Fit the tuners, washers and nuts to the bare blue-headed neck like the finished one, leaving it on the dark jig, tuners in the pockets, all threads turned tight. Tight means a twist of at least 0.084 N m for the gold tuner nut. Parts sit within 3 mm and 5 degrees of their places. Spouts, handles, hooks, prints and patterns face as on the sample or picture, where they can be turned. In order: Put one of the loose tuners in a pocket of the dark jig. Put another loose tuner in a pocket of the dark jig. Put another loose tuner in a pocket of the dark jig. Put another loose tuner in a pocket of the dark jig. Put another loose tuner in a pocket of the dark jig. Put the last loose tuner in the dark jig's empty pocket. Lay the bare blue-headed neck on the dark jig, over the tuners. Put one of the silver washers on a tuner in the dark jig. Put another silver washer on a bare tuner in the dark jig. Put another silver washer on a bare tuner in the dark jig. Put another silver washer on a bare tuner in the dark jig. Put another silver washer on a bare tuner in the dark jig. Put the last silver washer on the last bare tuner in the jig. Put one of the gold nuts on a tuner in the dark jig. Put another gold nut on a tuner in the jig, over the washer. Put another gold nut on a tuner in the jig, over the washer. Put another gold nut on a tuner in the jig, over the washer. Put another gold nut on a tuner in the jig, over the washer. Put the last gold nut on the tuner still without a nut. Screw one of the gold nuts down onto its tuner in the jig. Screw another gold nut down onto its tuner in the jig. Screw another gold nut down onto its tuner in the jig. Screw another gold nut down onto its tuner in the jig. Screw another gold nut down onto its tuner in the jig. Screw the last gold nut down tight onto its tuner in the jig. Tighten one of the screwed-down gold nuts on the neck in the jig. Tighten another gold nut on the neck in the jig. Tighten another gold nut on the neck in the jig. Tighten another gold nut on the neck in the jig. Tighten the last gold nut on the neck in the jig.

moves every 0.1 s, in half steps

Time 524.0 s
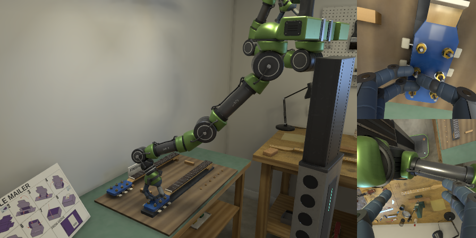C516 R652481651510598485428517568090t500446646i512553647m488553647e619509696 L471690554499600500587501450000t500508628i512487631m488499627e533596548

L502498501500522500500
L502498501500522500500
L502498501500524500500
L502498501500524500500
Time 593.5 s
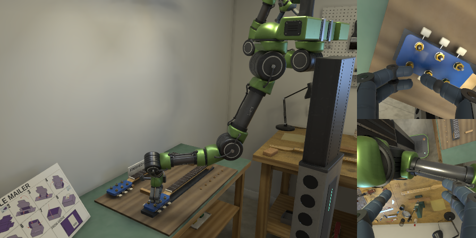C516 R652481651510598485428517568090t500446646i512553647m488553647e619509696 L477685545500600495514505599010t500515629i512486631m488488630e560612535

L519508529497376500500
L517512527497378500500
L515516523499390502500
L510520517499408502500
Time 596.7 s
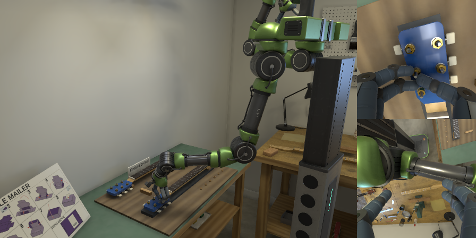C516 R652481651509598485428517568090t500446646i512553647m488553647e619509696 L481689551504600494441507580000t500508628i512488632m488497628e574616537

L502500497500524500500
L502500497500524500500t500492495i500511494m500502499
L502500497500524500500
L502500497500524500500t500491494i500512493m500502498
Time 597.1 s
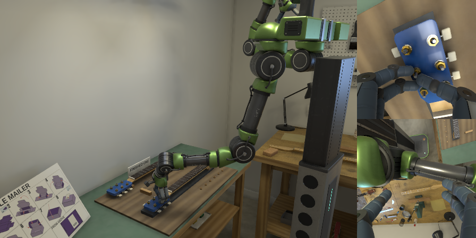C516 R652481651509598485428517568090t500446646i512553647m488553647e619509696 L481689550503600494451507587000t500508628i512488632m488498627e572615537

L502500497500522500500
L502500497500522500500t500490494i500513493m500503499
L502500497500522500500
L502500497500524500500t500489493i500514492m500503498
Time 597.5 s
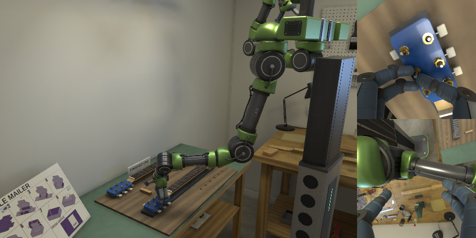C516 R652481651509598485428517568090t500446646i512553647m488553647e619509696 L481689550502600493462507592000t500508628i512487632m488499627e571615537

L502500497502524501500
L502500497500524500500t500488492i500515492m500503498
L502500497500524500500
L502500497501524498500
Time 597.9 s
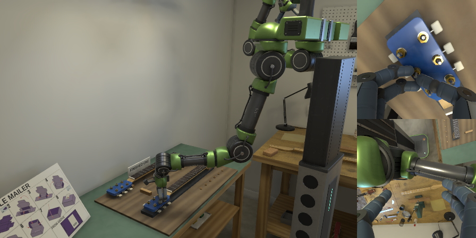C516 R652481651509598485428517568090t500446646i512553647m488553647e619509696 L481689550501600493474507596000t500508628i512487632m488499627e569615537

L502500497501524498500
L502500497500526500500
L502500497500530500500
L502500497500532500500
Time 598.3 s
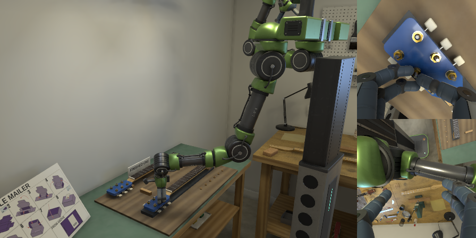C516 R652481651509598485428517568090t500446646i512553647m488553647e619509696 L481689550501600493488507599000t500508628i512487632m488500627e567614537

L502500497500528500500
L502500497500522500500
L502500497500514500500
L502500497500512500500
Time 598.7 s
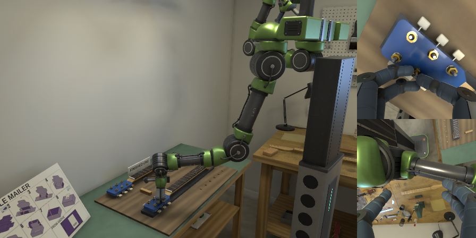C516 R652481651509598485428517568090t500446646i512553647m488553647e619509696 L481689550500600493501507600000t500508628i512487632m488500627e566614537

L502500497500510500500
L502500497501510498500
hold
hold
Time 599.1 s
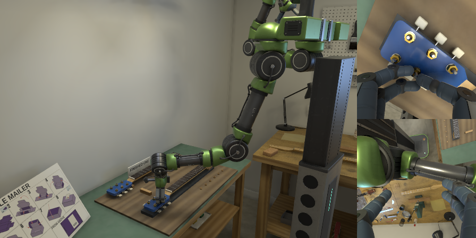C516 R652481651509598485428517568090t500446646i512553647m488553647e619509696 L481689550500600493506507600000t500508628i512487632m488500627e565613537

hold
Lt500488493
Lt500494497i500507496m500501499
Lt500501500i500501500m500499500
Lt500502500i500498500m500498500
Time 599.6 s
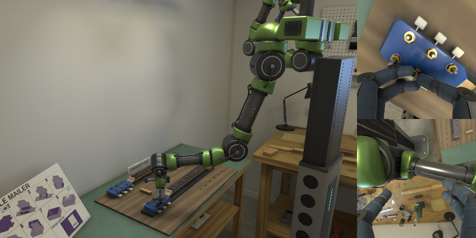C516 R652481651509598485428517568090t500446646i512553647m488553647e619509696 L481689550500600493507507600000t500509628i512488632m488499627e564613537

Lt500503500i500497500m500497500
Lt500504500i500495500m500497500
Li500498500m500497500
Lt500503500i500501500
Lt500501500i500501500
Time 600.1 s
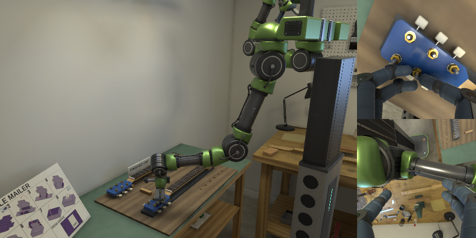C516 R652481651510598485428517568090t500446646i512553647m488553647e618509696 L481690550500600493507507600006t500513628i512484632m488495627e564613537

L500490500t500500501i500502500m500494502
L502480501t500500501i500501499m500493502
L502478501502484501500t500501501i500501499m500494503
L502488501503462502500t500501501i500501499m500496502
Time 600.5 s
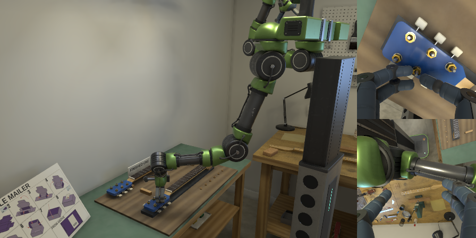C516 R651481651510598485428517568090t500446646i512553647m488553647e619509696 L481688550500600493505507600009t500513629i512486631m488489629e565613537

L502500501506430502500
L499506502508402503500
L499508502509382504500
L499508502510372507500
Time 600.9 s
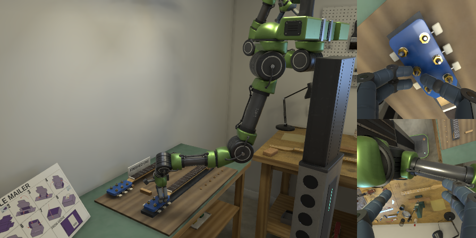C516 R652481651510598485428517568090t500446646i512553647m488553647e619509696 L481688550501600497461504592010t500514629i512486631m488487630e572615537

L500508503511380508500
L500506503509398509500
L500504503507428508500
hold
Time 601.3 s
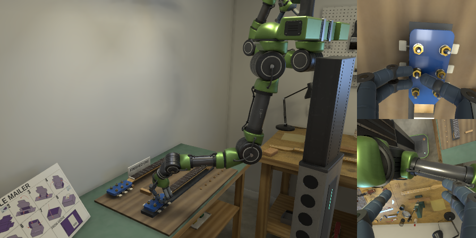C516 R652481651510598485428517568090t500446646i512553647m488553647e618509696 L480690551499600501417498555010t500514629i512486631m488487630e581617537

L499500502502482504500
L500500500
hold
hold
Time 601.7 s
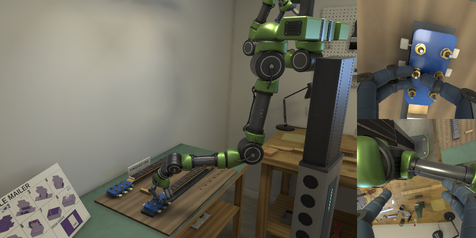C516 R652481651510598485428517568090t500446646i512553647m488553647e618509696 L480690551497600502413496548010t500514629i512486631m488487630e582617537

hold
hold
L503500500
hold
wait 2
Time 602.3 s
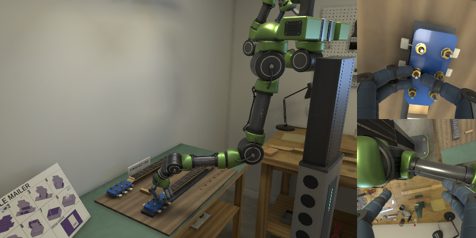C516 R652481651509598485428517568090t500446646i512553647m488553647e619509696 L480690551497600502413496548010t500514629i512486631m488487630e582617537

Lt500495500i500505500m500504501
hold
L501500498t500495500i500500499m500505500
Lt500501500i500500499m500506500
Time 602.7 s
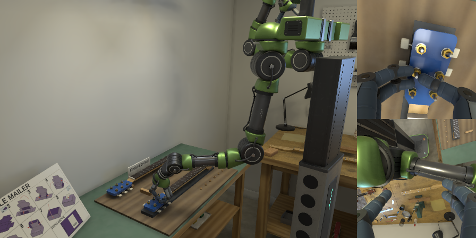C516 R652481651509598485428517568090t500446646i512553647m488553647e618509696 L480690551497600502413496548004t500511630i512487631m488492631e582617537

Lt500499499i500502499m500501499
Lt500496497i500505498m500501498
Li500505499
hold
